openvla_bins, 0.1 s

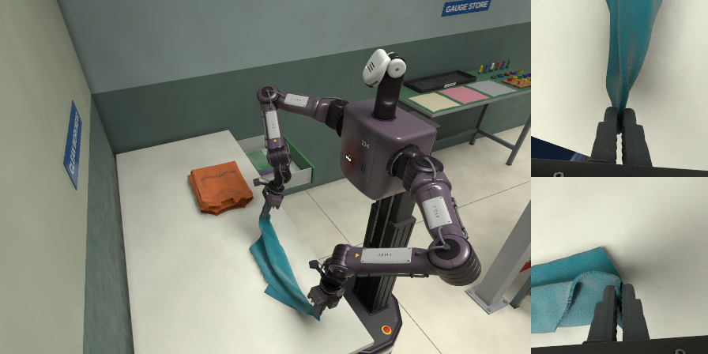R -7 160 1397, -35 83 43, -25 -52 82, 5. L 176 456 1111, -22 84 50, 86 -8 50, 4. Base. Camera 1921, -3 -80 -60

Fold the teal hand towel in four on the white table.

136 133 137 129 132 125 8 131 128 130 128 128 127 8 128 128 128
